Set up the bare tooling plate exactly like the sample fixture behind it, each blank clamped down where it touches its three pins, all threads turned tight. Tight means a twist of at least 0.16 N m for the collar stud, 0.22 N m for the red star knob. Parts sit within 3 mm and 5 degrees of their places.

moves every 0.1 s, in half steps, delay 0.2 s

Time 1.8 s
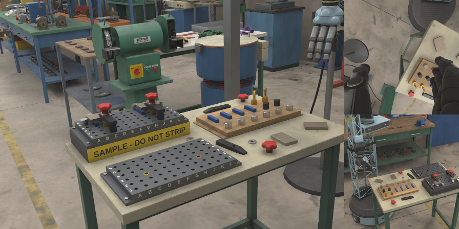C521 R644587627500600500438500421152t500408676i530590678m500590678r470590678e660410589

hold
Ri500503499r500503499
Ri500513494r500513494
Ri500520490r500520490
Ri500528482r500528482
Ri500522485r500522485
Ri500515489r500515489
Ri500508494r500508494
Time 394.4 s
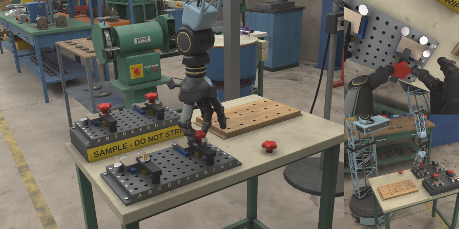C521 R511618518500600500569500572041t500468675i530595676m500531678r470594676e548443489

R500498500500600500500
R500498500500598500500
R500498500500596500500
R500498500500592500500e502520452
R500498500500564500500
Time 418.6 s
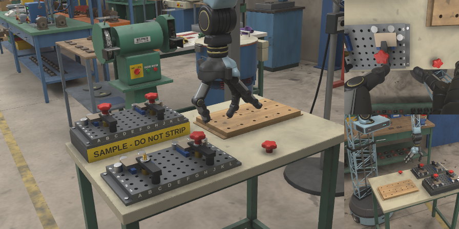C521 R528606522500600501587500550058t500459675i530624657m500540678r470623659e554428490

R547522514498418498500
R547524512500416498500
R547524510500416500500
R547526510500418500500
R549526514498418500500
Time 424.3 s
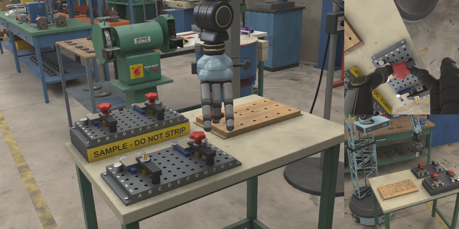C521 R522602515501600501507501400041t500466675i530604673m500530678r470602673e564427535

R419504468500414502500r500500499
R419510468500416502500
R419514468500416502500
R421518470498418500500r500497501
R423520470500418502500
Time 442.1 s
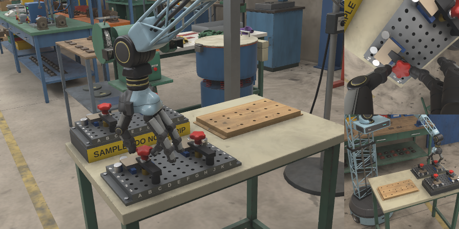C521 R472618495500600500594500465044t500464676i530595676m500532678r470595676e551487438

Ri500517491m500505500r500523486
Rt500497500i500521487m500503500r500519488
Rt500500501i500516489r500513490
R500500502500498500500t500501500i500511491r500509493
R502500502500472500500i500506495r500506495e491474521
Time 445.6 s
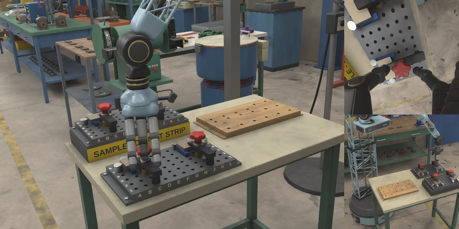C521 R472618495500600500512500401057t500459676i530625657m500539678r470625657e545461517

R500500500500404500500
R500500500500404500500
R502502500500404500500e512538560
R502500498498404500500e521562587
R502502502498404500500e530580599
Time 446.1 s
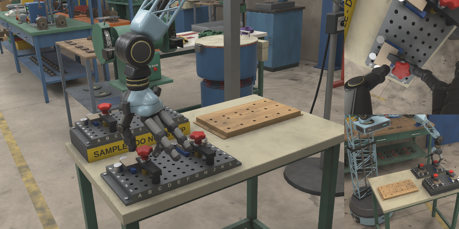C521 R472618495500600501590500455057t500459676i530625657m500539678r470625657e547466527

R500500502500406500500e531592589
R500500500500436500500e525568560
R500500498500474500500
R500500498
hold
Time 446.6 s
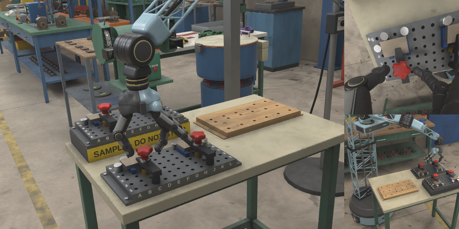C521 R472618495500600500596500527057t500459676i530625657m500539678r470625657e553485548

hold
hold
R500500502
Rt500502500m500499500
R500500502t500505500m500495500
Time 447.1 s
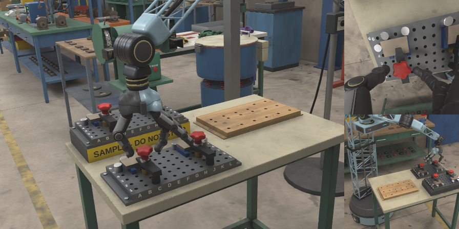C521 R472618495500600500596500527057t500459676i530625657m500539678r470625657e553485548

Rt500508500
Rt500505500m500495500
Rt500505500m500495500
Rt500504500m500495500
Rt500501500m500499500
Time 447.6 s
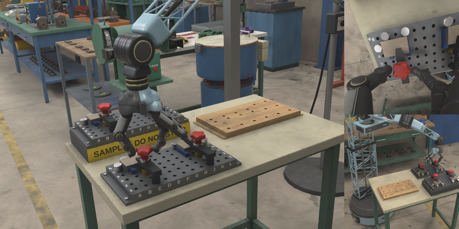C521 R472618495500600500596500527045t500465676i530625657m500533678r470625657e553485548

Rt500504499i500497503m500493498r500498502
Rt500508498i500493506m500486496r500494505
Rt500511497m500482495r500493506
R500498500500506500500i500492506r500492506
R500498500500540500500t500511497i500492506m500482495r500492506e488460470
R500500498500576500500i500492506r500492506e476422434
R500498498500594500500i500492505r500492505e469408407
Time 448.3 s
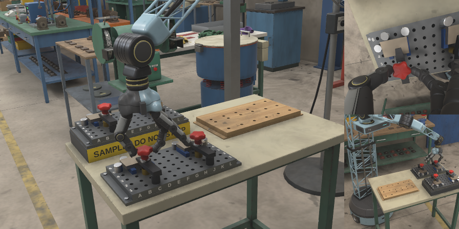C521 R472618495500600500597499525041t500467675i530618663m500531678r470618662e553485548

R498498500500598500500i500492505r500492505e474416400
R498498500500598500500i500492505r500492505
R498496500502596500500t500511497i500492505r500492505e488466440
R498498502502596500500i500492505r500492505
R498498502500598500500
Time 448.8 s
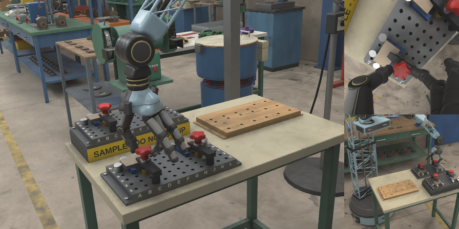C521 R472618495500600500586500448040t500468675i530606671m500531678r470606670e547467528

R498498502500602500500
R498498502500602500500
R498498500502602500500
R498498500502602500500
R498498502500604500500
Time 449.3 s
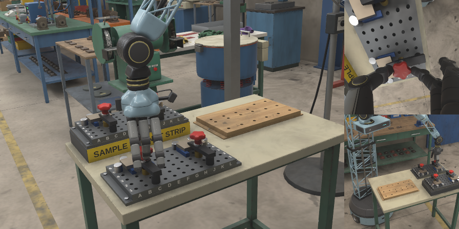C521 R472618495500600500512500401040t500468675i530598675m500532678r470599675e545462517

R498498502500606500500
R500498502500606500500
R500498502500606500500
R500498502500610500500
R500498502500612498500
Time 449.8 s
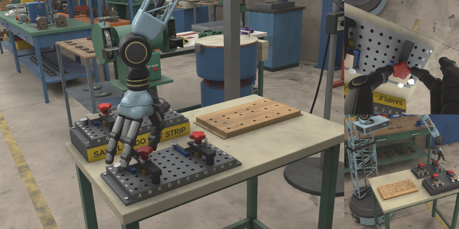C521 R472618495500600500426500433040t500468675i530598675m500531678r470598675e544459504

R500498502500612498500
R500498502500610500500
R502498502500610500500
R502498500500610500500
R502498500500608500500
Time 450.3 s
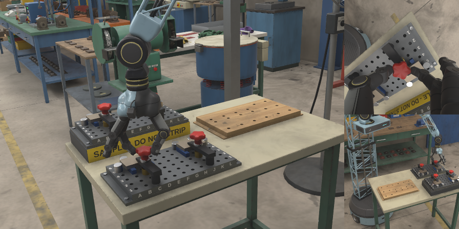C521 R472618495500600500404500527041t500467675i530598675m500531678r470598675e543458492

R502498500500608500500
R502498500500606500500
R502498500500606498500
R502498498500604498500
R502498498500602500500
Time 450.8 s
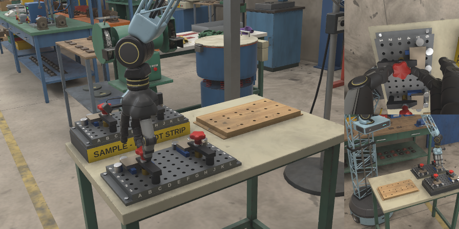C521 R472618496500600500470500596041t500467675i530598675m500531678r470598675e543460479

R502498498500598500500e505516448
R502498500500596500500
R500498498500596500500
R500498498500598500500
R502500498500600500500e511538433
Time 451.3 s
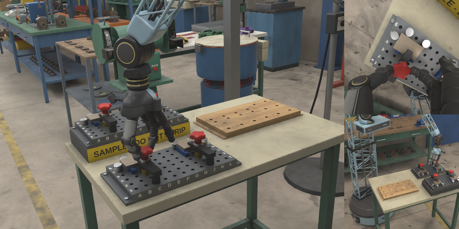C521 R472618496500600500558500581041t500467676i530598675m500531678r470598675e544464467

R502500498502602500500e519564402
R502500498502602500500e526584390
R500500498500598500500e529596403
R500500498500588500500e528592421
R500498498500554502500e518556454
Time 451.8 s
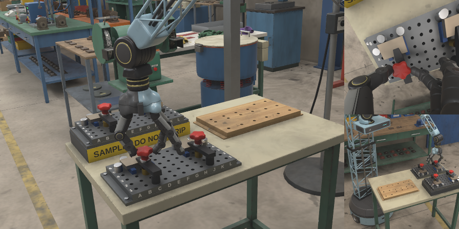C521 R472619496501600500600499503040t500467675i530598675m500531678r470598675e547477448

R500498498500520502500
hold
hold
Rt500509498m500487497
Rt500503499m500495499
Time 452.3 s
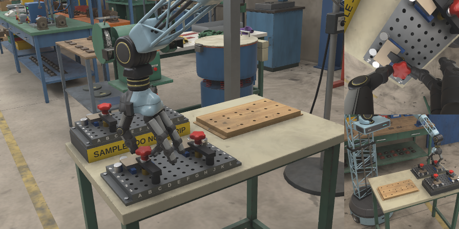C521 R472619496500600500592500461041t500467675i530598675m500531678r470598675e551489437

Rt500499500m500501500
hold
Rt500499500
Rt500499500m500501500
R502502502t500497500m500503500
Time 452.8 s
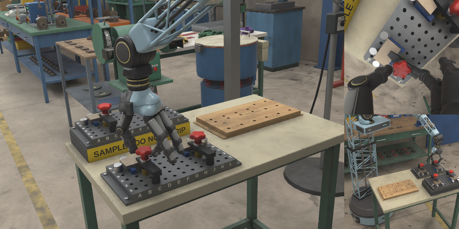C521 R472618495500600500592500461044t500466676i530598675m500533678r470598675e551489437

Rt500493500i500509495m500507500r500509495
Rt500493500i500515491m500505500r500515491
Rt500495500i500515491r500519488
Rt500498500i500513491r500516488
Ri500510492r500512490
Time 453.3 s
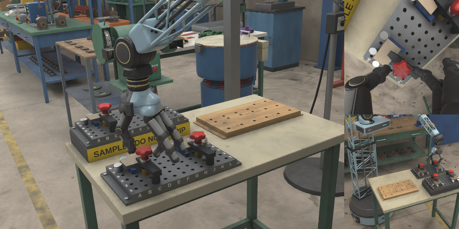C521 R472619495500600500592500462054t500461676i530605672m500538678r470605672e551489437

R500500500500494500500i500506495r500509493
R502500502500462500500i500505496r500509492
R502498502500428500500i500505496r500505496
R502498502502408500500i500505496r500502498e468390593
R500498502502402500500i500505495e461364632
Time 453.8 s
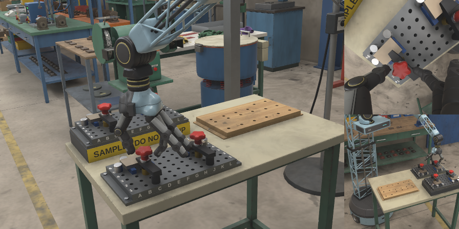C521 R472619496500600500598500479056t500459676i530618663m500539678r470624658e551488438

R492492499500390502500i500504496r500500499e465374645
R493492495500384500500r500503497e480420610
R495492495500394500500i500505496r500505496e491458567
R501498496500404500500e495480542
R500500500500406500500r500504497
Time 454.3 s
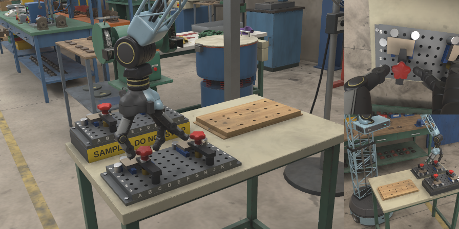C521 R472618496500600501578500563057t500459676i530621661m500539678r470621660e545466462

R501498504500404498500i500501499r500501499
R502498502500400498500
R500498500498398500500r500499501
R502500500498396500500r500501499
R502500502500396500500
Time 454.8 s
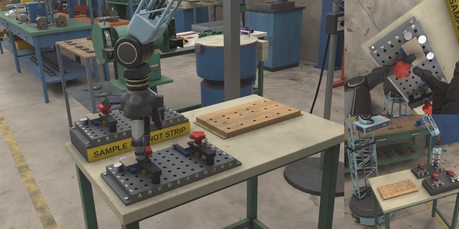C521 R472618495500600501499499600057t500459676i530625657m500539678r470624658e543461473

R500500500500394500500r500501499
R500500500500394500500
R500498502500392500500
R502498500500390498500
R502500500500390498500
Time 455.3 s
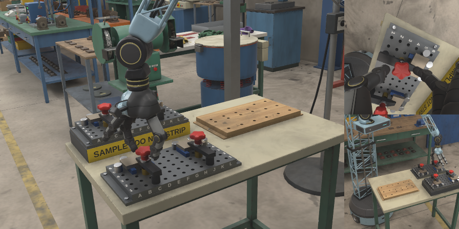C521 R472618495500600501417499556057t500459676i530625657m500539678r470623658e543458486

R500500500498390500500
R500500502498390500500
R502500502500390500500
R502500500500392500500
R500500498500394500500
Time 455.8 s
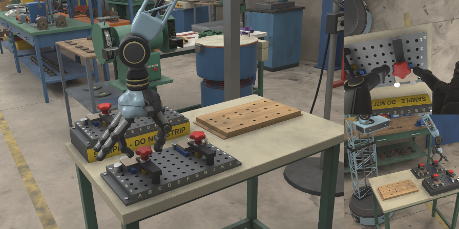C521 R472618495500600500409500459057t500459676i530625657m500539678r470623658e543458499

R500500502500396500500
R500500502500396500500
R500498500500396500500
R500498500500398500500
R502500500500400500500r500502498
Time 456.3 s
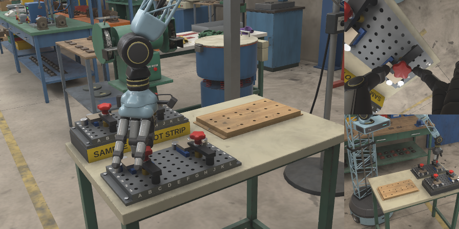C521 R472618495500600500483500401057t500459676i530625657m500539678r470623658e544460512

R502502500500400500500
R500500500500402500500
R500500500500402500500
R500500500500402500500e510530552
R502502500498402498500e517550575
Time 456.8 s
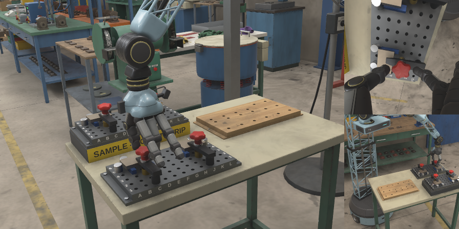C521 R472618495500600500568501427057t500459676i530625657m500539678r470623659e546464523

R500500500498402500500e524574596
R502502500500402500500e532590599
R502500500500410500500e530590580
R500500500500442500500e520562551
hold
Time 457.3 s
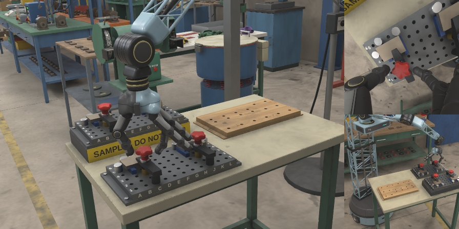C521 R472618495500600501600499508057t500459676i530625657m500539678r470623659e551479543

hold
hold
Rt500501500m500498500r500502498
Rt500505500m500495500
Rt500508500m500491500
Rt500511500m500489500
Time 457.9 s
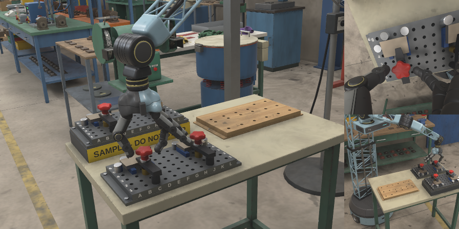C521 R472618495500600501597500525056t500459676i530625657m500539678r470623659e553487549

Rt500504500i500499501m500494499r500502498
Rt500512497i500496504m500481494r500499500
Rt500524492i500493506m500465485r500496503
Rt500531487i500492507m500455478r500494505
R500500500500506500500i500490507m500457479r500494504
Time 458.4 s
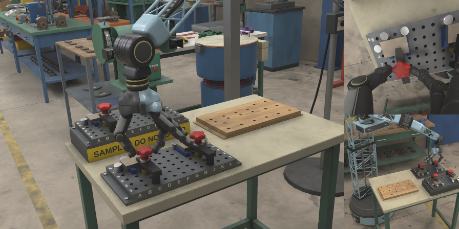C521 R472618495500600500597500524043t500465676i530624657m500531678r470622660e553487549

R502500500500538500500t500533487i500493505m500454478r500495503
R502498500500576500500t500532488i500494504r500496503e474416434
R502498498500596500500i500492505r500492505e463386396
R502498498500606500500i500492505m500455478r500492505e463392378
R500496500500606500500i500493504r500496502e477424398
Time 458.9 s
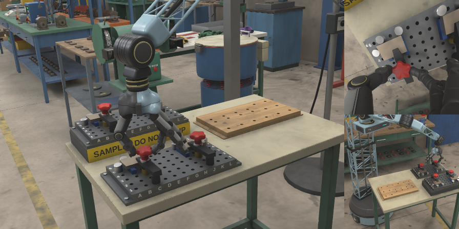C521 R472618495500600500600500500039t500467675i530611668m500529677r470611668e551482545

R500496500500600500500i500494503r500497502
R500496500502598500500r500497502
R500498500502600500500i500496502r500496502
R500498500500602500500i500495502r500499500
R500496500500602500500
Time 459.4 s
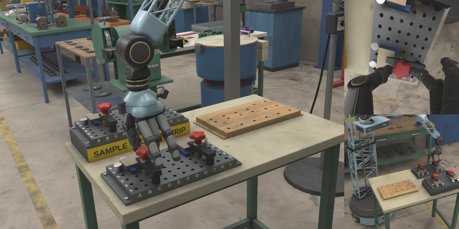C521 R472619495500600500560500420039t500467675i530601674m500529677r470604673e546464523

R500498500502600500500r500498501
R500498500502602500500i500498501r500496502
R500496500500606500500
R500496500500606500500
R500496498500606500500
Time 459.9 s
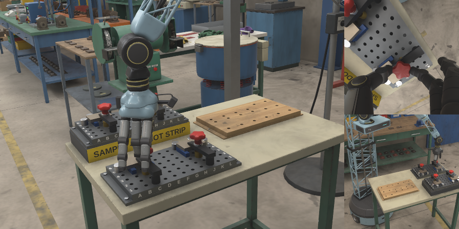C521 R472619495500600500471500404039t500467675i530596676m500529677r470600674e544460511

R500496498500608500500r500498501
R500496500500610500500
R500496500500610498500
R500496500500610498500
R500496500502612500500
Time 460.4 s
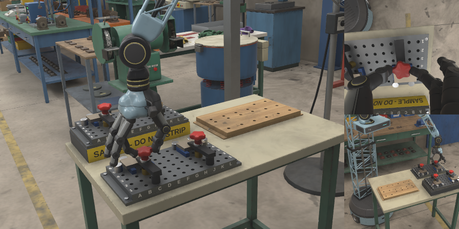C521 R472619495500600499404500471039t500467675i530595676m500529677r470597676e543458499

R500496500502612500500
R500496500500610500500
R500496500500608500500
R500496500500606500500
R500496500500606500500
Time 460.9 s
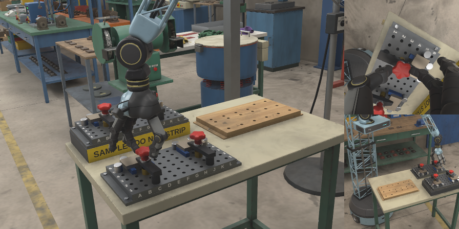C521 R472619495500600500425500566039t500467675i530595676m500529677r470596676e543459486

R500496500500606500500
R500496500500604500500
R500496500500602500500
R500496500500600500500
R500498500500598500500
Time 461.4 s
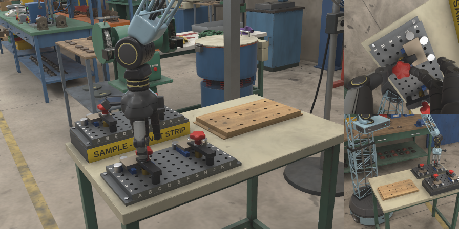C521 R472619495500600500512500599039t500467675i530595676m500529677r470596676e543462473

R500496500500598500500
R502498500500598502500e505518458
R502498500500598502500e510532437
R504498502500600500500e517554413
R502498500500600500500e523576402
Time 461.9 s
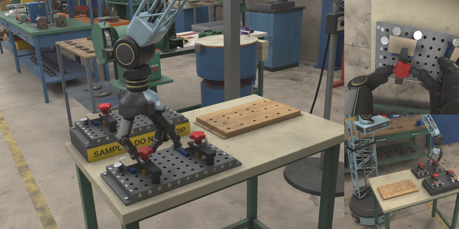C521 R472619495500600500580499560039t500467675i530595676m500529677r470596676e544466462

R502498500500598500500e526590407
R502498500500590502500
R502498500500558502500e518556452
hold
hold
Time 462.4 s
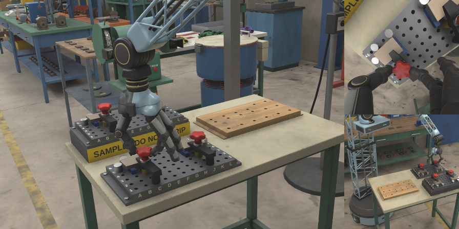C521 R472619496501600500597499477039t500467675i530595676m500529677r470596676e549483442

R502498500
Rt500525492m500464486
Rt500509498m500487497
Rt500499500m500500501
Rm500501500
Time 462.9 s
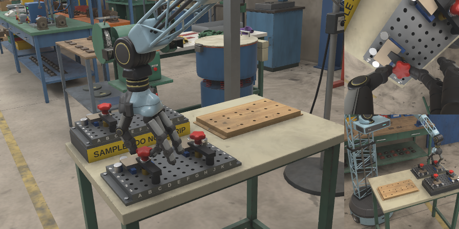C521 R472619496500600500592500462039t500467675i530595676m500529677r470596676e551488438

hold
Rt500500499m500500499
R502500502500502500500t500498499m500502499
Rt500494500i500510495m500508500r500509495
Rt500492500i500517491m500509500r500516490
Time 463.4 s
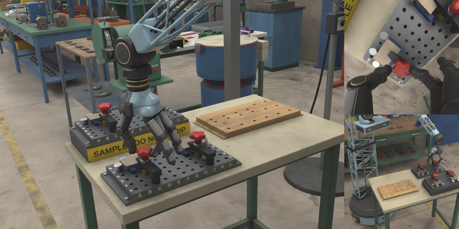C521 R472619495500600500592500460044t500464676i530595676m500531678r470596676e551488438

Rt500494500i500520488m500506500r500517490
Rt500498500i500516489r500516489
Ri500513490r500513490
R500496500i500510492r500510492
R500478500m500500501r500507494
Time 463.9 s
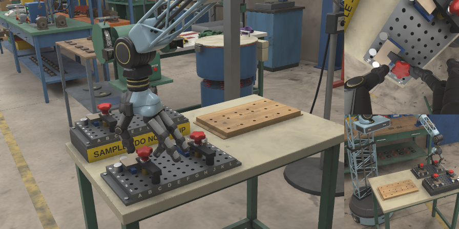C521 R472619496500600500592500460059t500457675i530614666m500539678r470614666e551488438

R502456500
R502440498i500502498
R505436495i500501499r500501499e510460483
R508436483e518460472
R518438470e523456465
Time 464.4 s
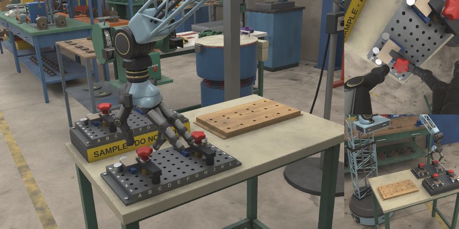C521 R472611496500600500592500460058t500458675i530624658m500540678r470624657e552482437

R529442449e532450452
R539450434e542452441
R542456425e549456436
R542460425e548462440
R536470440
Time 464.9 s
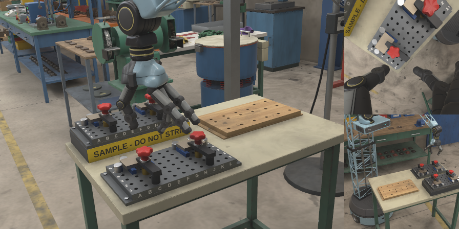C521 R478596486499600500592500460058t500458675i530624657m500539678r470624657e559470426

R526476457
R515488478
hold
hold
hold
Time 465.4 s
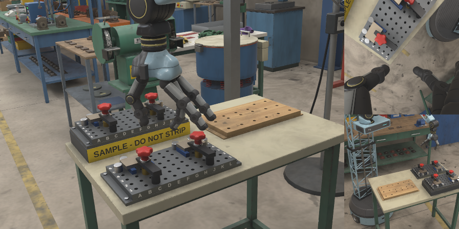C521 R486589472500600500592500460058t500458675i530624657m500539678r470624657e568462415

hold
hold
hold
hold
hold
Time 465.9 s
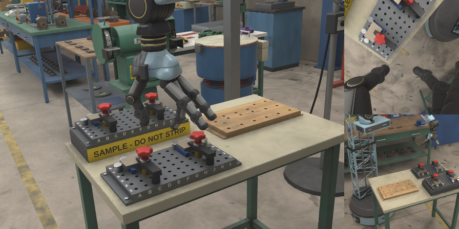C521 R486589472500600500592500460058t500458675i530624657m500539678r470624657e568462415

hold
hold
hold
hold
hold
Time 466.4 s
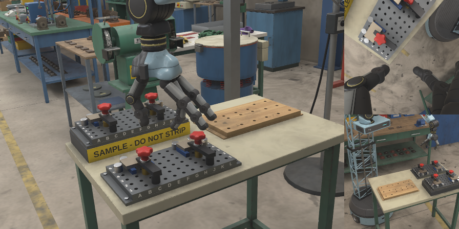C521 R486589472500600500592500460058t500458675i530624657m500539678r470624657e568462415

done
